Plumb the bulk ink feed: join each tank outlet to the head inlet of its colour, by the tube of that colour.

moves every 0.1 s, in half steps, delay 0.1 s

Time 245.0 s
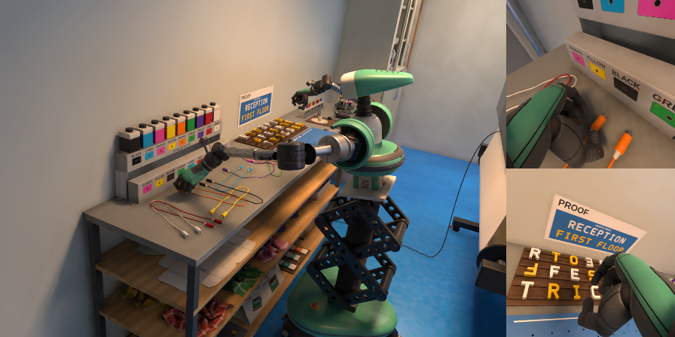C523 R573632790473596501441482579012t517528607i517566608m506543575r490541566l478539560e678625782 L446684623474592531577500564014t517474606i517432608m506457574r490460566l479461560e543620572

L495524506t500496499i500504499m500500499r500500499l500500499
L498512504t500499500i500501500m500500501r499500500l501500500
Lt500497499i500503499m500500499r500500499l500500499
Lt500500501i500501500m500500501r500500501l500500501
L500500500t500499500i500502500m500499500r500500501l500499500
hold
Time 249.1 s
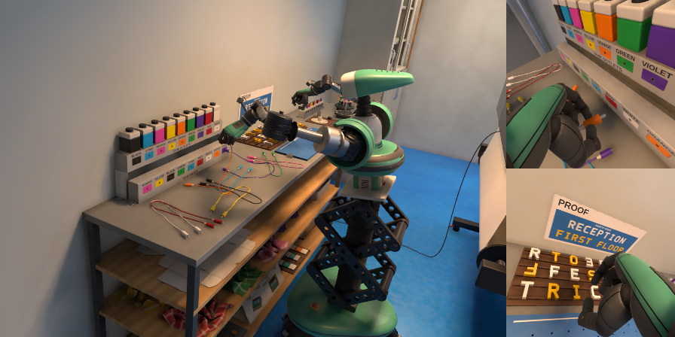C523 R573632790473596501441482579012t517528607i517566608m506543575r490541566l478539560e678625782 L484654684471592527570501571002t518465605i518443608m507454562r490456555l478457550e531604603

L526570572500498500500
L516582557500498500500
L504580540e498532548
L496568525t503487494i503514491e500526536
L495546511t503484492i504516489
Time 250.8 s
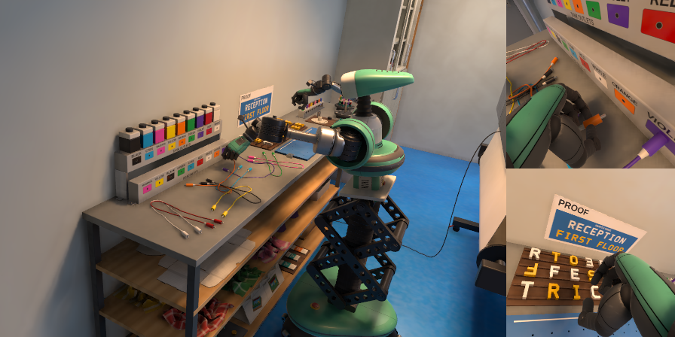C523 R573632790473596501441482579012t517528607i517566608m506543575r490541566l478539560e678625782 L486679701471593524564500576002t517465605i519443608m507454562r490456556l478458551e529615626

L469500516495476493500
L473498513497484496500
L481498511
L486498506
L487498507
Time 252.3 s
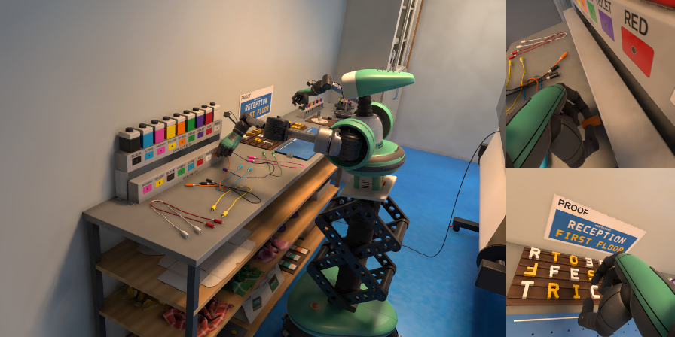C523 R573632790473596501441482579012t517528607i517566608m506543575r490541566l478539560e678625782 L478679707470594515543500590001t515464605i518443607m507454562r490456556l478458551e534621646

hold
L487500504500496500500i506524480
L484500505500494500500
L481500506500494500500
L478500507500494500500t507475482i506524481m500501500
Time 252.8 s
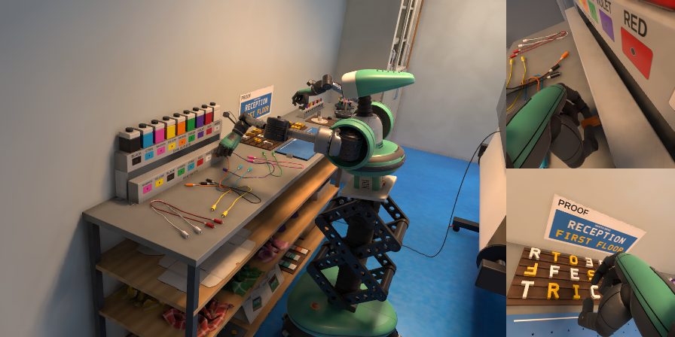C523 R574631790473596502441482579012t517528607i517566608m506543575r490541566l478539560e678625782 L477679707470594514541500591001t514464605i518442607m507454562r490456556l478458551e535621647

hold
hold
L487500503
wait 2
L492500498500504500500
L496498495500508500500e491486482
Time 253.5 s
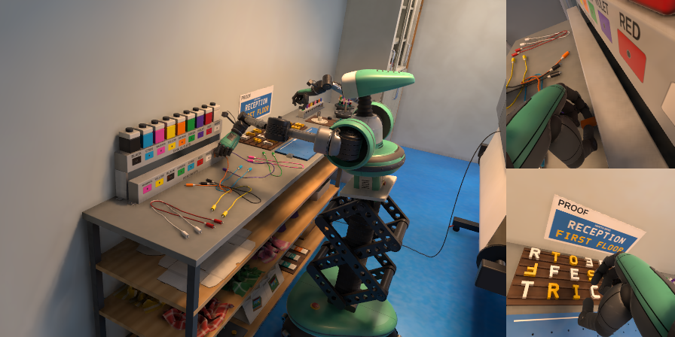C523 R574631790473596501441482579012t517528607i517566608m506543575r490541566l478539560e678625782 L476679708470594513539500592000t513463605i518442608m507455562r490456556l478458551e536622649

L502498492501510498500
L505498491501510498500
L505498491
hold
hold
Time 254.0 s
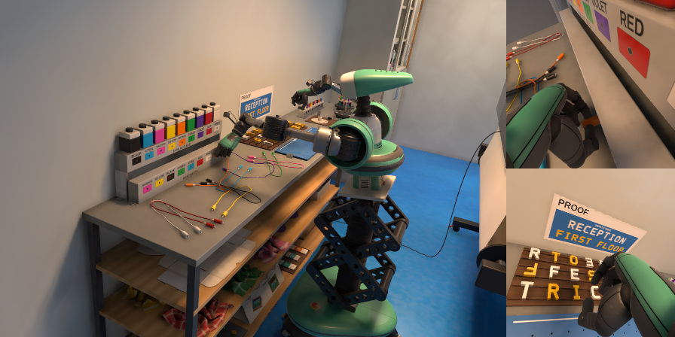C523 R573632790473596501441482579012t517528607i517566608m506543575r490541566l478539560e678625782 L477679707471594516546499589000t516464605i519443608m507455562r490456556l478458551e533619644

L502498496t504480487i504520487
Lt501493496i501508496
L500498496t500501500i499500500
Lt500501500i500499500
Lt500502500i500498500
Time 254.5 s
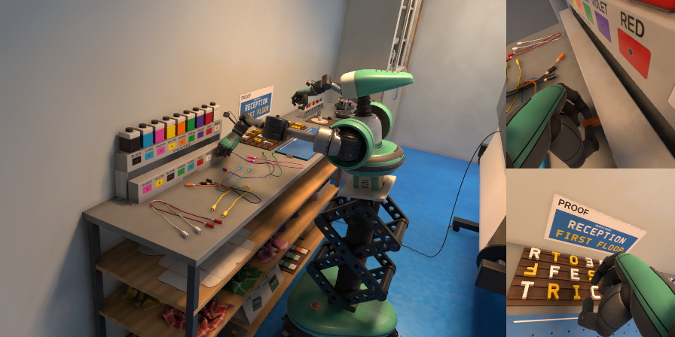C523 R573632790473596501441482579012t517528607i517566608m506543575r490541566l478539560e678625782 L477679707471594516546499589002t515465606i518442608m507455562r490456556l478458551e534619644

Lt500502499i500498499
Lt500505500i499494499m500501502r500501501l500501501
Lt501508501i499493500m500501506r500502505
L500500500t502507500m500500507r500501504l500502505
L503498499t502502500m500500506r500502506l500501504
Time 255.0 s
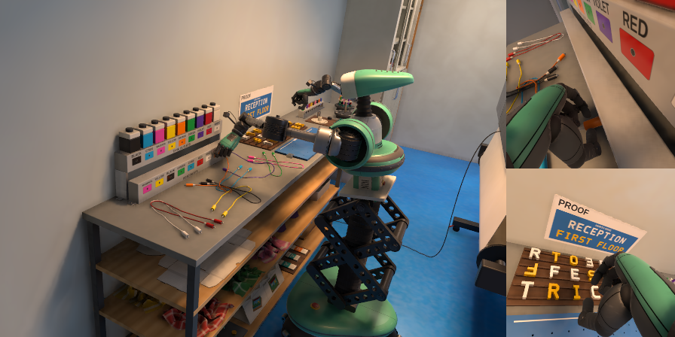C523 R573632790473596501441482579012t517528607i517566608m506543575r490541566l478539560e678625782 L477679706471594516545499589011t516472606i518436607m507456565r490458557l478459552e534619644

L514496494t501499500m500500506r500501505l501502504
L528490485t500498500r500501504l501501503
L548478473l501501503
L561464468498504499500m500500501r500500502
L558444469496514500500e490458450
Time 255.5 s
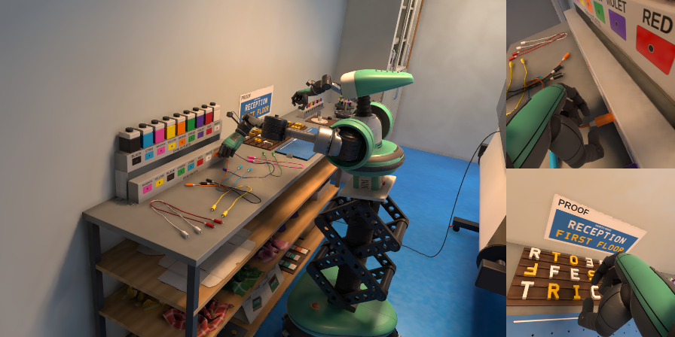C523 R573632790473596501441482579012t517528607i517566608m506543575r490541566l478539560e678625782 L482677703471594516546499589014t517473606i517433608m507456573r490459565l479461558e532617639

L549428475492522503500l500499501e496448451
L540418480491528504500e499448457
L534418481489532503500
L533420483489532503500
L531424482491530504500
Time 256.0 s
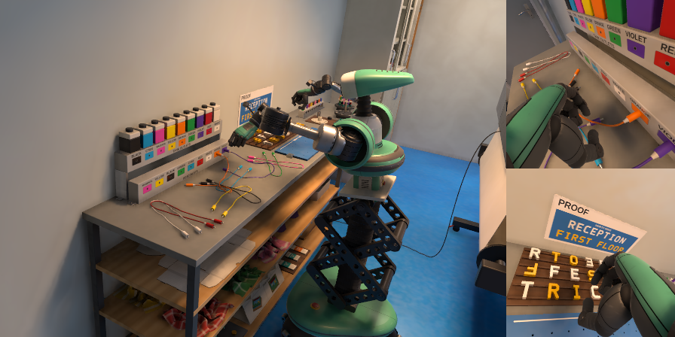C523 R573632790473596501441482579012t517528607i517566608m506543575r490541566l478539560e678625782 L495659697471594516563507578013t517473606i517433608m507456574r490459566l479461559e530606625

L528436485493526505500e509462464
L523452489495520504500e512460472
L517468493496514503500e511468483
L509480496497508501500e509476491
Le505488496
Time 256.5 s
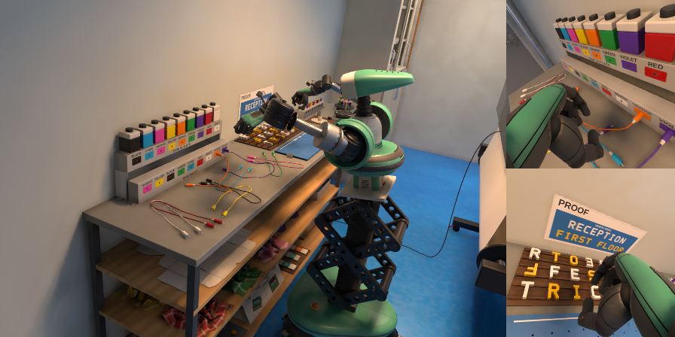C523 R573632790473596501441482579012t517528607i517566608m506543575r490541566l478539560e678625782 L501644693470594517577514562013t517473606i517433608m507456574r490459566l479461559e533596617

hold
hold
hold
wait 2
B500495500
B501483501
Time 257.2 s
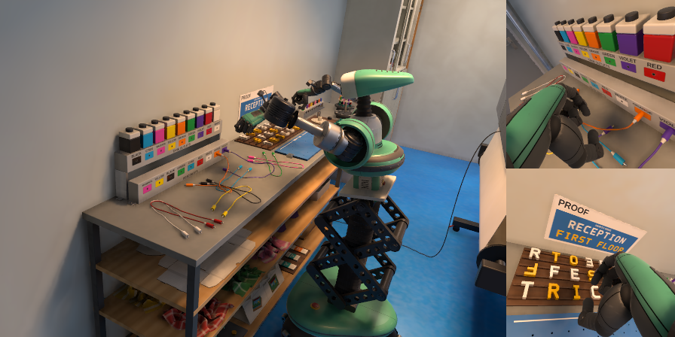C523 R573632790473596501441482579012t517528607i517566608m506543575r490541566l478539560e678625782 L502643693471594516578514561013t517473606i517433608m507456574r490459566l479461559e533594616

B501472501
B501468501
B501475500
L501498498 B501488500
hold
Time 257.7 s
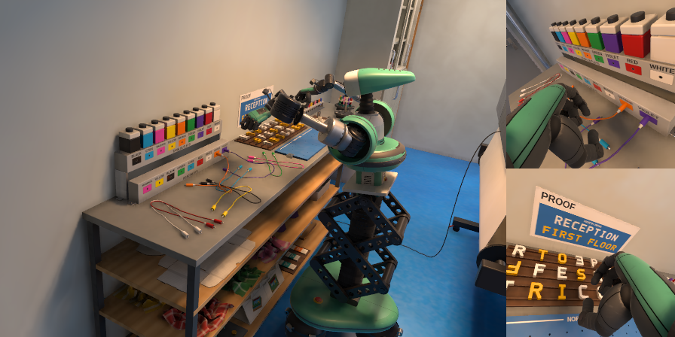C523 R579633803472596501441483579012t517528607i517566608m506543575r490541566l478539560e683625793 L508643706470594516578515561013t517473606i517433608m507456574r490459566l479461559e539594627

hold
hold
hold
hold
hold
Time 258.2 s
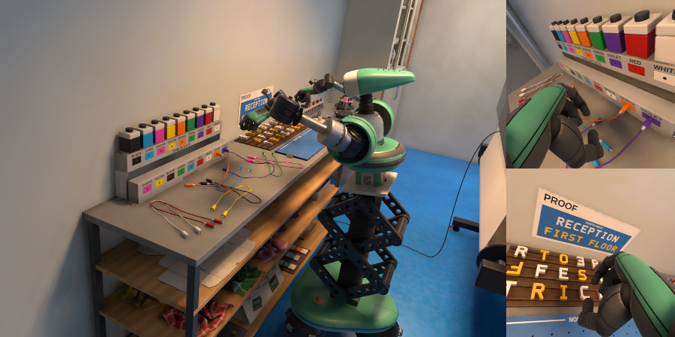C523 R578632801473596501441482579012t517528607i517566608m506543575r490541566l478539560e683625793 L507643704470594516578514561013t517473606i517433608m507456574r490459566l479461559e539594627

hold
hold
hold
L500500500
L496502491500494500500
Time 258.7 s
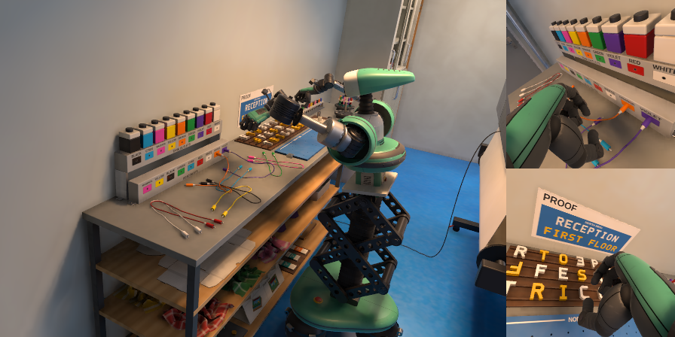C523 R578632801473596501441482579012t517528607i517566608m506543575r490541566l478539560e683625794 L507643704470594516578514561013t517473606i517433608m507456574r490459566l479461559e539594627

L486506475503488499500
L474514453504478500500
L464520434505470498500
L459524423505464498500e497518458
L456526419507462499500e499518459
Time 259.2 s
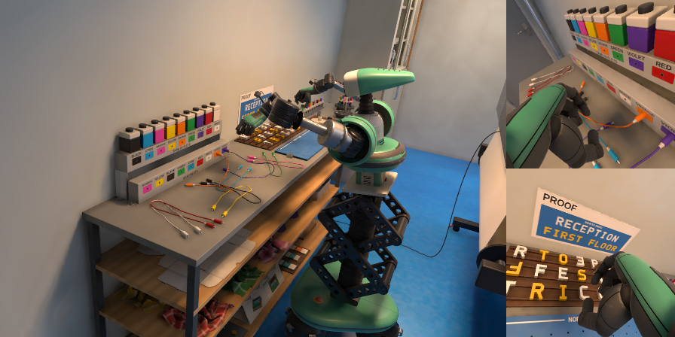C523 R578632801473596501441482579012t517528607i517566608m506543575r490541566l478539560e684625794 L501646693469594514566511575013t517473606i517433608m507456574r490459566l479461559e538597622

L455528421506462501500e499518462
L455532421506462501500e500518464
L457534422505462503500
L459540423505462503500
L459544425507462504500
